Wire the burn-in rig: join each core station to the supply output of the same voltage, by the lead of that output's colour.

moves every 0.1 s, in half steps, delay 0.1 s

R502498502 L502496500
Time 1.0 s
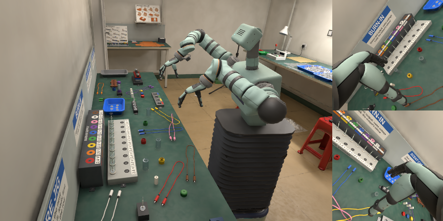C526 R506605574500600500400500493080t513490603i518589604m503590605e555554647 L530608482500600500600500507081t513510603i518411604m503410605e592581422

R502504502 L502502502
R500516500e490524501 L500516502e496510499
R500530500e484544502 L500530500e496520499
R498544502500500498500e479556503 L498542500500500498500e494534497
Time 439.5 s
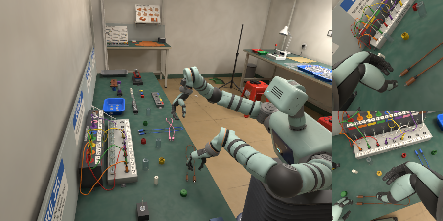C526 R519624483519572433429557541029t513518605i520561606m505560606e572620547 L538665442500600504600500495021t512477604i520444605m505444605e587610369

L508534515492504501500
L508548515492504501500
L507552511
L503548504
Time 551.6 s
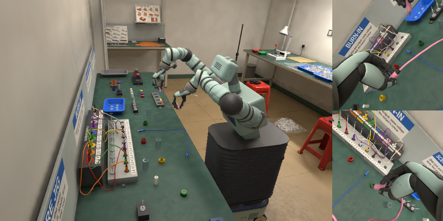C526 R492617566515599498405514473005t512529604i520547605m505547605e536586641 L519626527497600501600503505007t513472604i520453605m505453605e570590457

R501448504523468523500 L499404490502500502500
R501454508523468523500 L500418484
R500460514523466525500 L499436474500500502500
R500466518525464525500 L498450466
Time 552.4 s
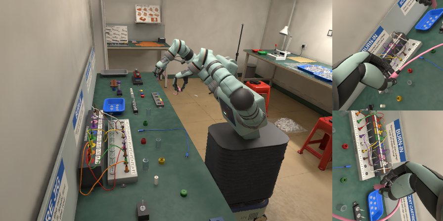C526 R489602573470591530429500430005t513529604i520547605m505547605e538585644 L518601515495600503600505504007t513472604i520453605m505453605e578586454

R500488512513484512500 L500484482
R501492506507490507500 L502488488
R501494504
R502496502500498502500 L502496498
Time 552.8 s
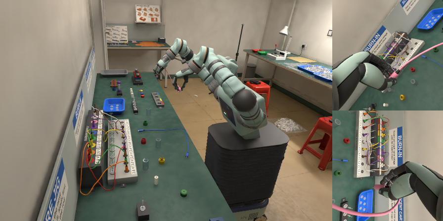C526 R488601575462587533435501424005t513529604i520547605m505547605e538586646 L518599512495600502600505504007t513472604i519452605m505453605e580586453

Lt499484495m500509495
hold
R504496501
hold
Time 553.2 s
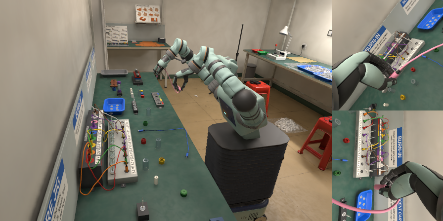C526 R488601575462586532436500424005t513529604i520547605m505547605e538586646 L518599511495600502600505504007t513472604i519452605m506453605e580586453

hold
R504496501 L504496502
hold
hold
hold
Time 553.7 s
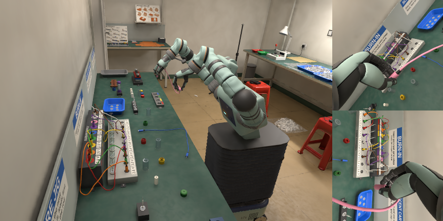C526 R489600575462586532435500424005t513529604i520547605m505547605e538586646 L518599512495600502600505504007t513472604i519452605m507453605e580586453

B504500504
Rt500510497m500494497 B514501515
R498500498 B527503530
B538504544
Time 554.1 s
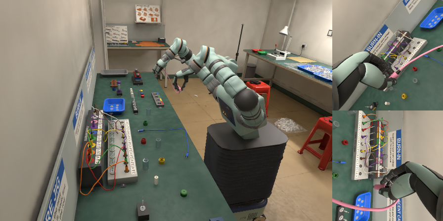C526 R484600567460586530439499421005t512529604i520547605m505547605e528586639 L516598505494600501599505509007t513472604i519452605m507453605e579586449

B546505552
B548506554
B545505551
B538504543
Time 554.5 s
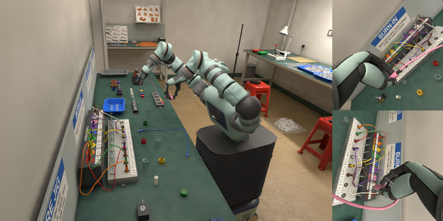C526 R464601534456587524453500412005t512529604i520547605m505547605e499586614 L506600478495600501597504525007t513472604i519452605m507453605e580586434

Li500505499m498510495 B526503530
B512501514
hold
hold
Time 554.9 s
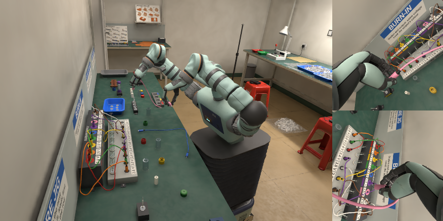C526 R461600522455586521458500409005t512529604i520547605m505547605e490586604 L506599468495600501595505530007t513472604i520452605m506453605e581586428

hold
hold
hold
hold
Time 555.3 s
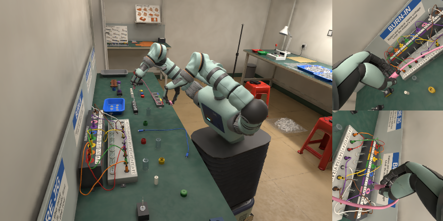C526 R461601523455587521458500409005t512529604i520547605m505547605e490586604 L506600469495600501595505530007t512472604i520452605m505453605e580586429

hold
hold
hold
hold
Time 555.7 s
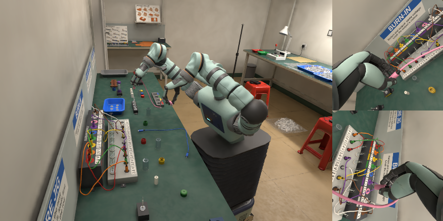C526 R461600523454586521458500409005t512529604i520547605m505547605e490586604 L506599469495600501595505530007t512472604i520452605m505453605e581586429

hold
hold
hold
R490506501500498500500 L492496497499498508500
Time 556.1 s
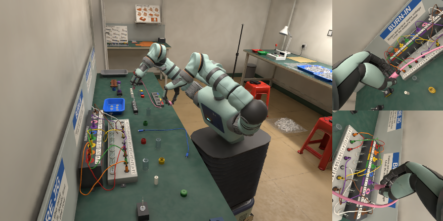C526 R461601523455587521458500409005t512529604i520547605m505547605e490586604 L506599469495600501595505530007t512472604i520452605m505453605e580586429

R472520500498494500500 L479496491500496516500
R446538499498490498500 L458498485501492526500
R424552498497486496500 L442498481499490536500
R413560499497482496500 L434496478499488542500
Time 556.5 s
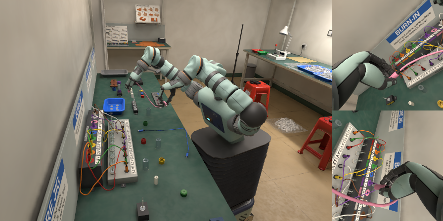C526 R449609522455588517464499407005t512529604i520547605m505547605e486594606 L496599466476597500591523535007t512472604i520452605m505453605e579590426

R409562501496482498500 L431496475500488546500
R409562501496482498500 L429498475500488548500
R409564499494482497500 L429498475500486548500
R408564496494482497500 L429498475500486548500
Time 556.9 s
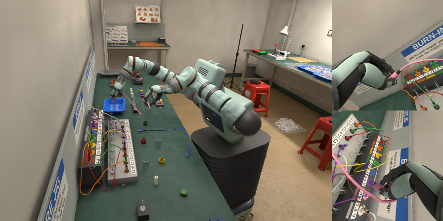C526 R429624521456590508477498403005t512529604i520547605m505547605e480606605 L479599460444583496574552544007t512472604i520452605m505453605e574597424

R407564498496482498500 L429500475500488548500
R413564499496484498500 L427500475500488548500
R424560498496486498500t502512496i498493498 L427500475500486546500
R446552497498490498500e488534454 L431502475498486546500e448546515
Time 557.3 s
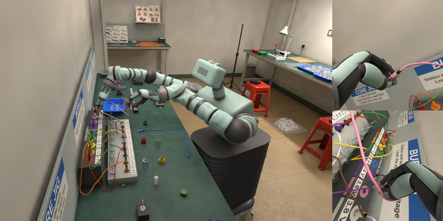C526 R409638521459591501489496401005t512529604i520547606m505547605e475617597 L461598453420559489547573550007t512472604i520453605m505453605e565607424

R470544498498494500500 L436502478498488544500
R490528499 L454498484500492534500
R502516500 L471500490499494522500
L488498496
